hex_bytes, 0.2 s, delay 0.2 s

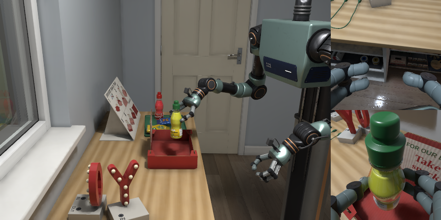R 62 526 1423, -63 56 -54, -65 0 76, 46, tips 0 -32 145, 12 32 147, -12 31 147. L 337 607 1050, -75 65 -9, -9 4 100, 44, tips 0 31 129, 12 -30 130, -12 -30 131. Base. Camera 1485, 0 32 95, 100 -1 0

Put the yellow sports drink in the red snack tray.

8377F1887800800800C09800800800800800800800800800800800800800800800A64800800800800800800800800800800800800
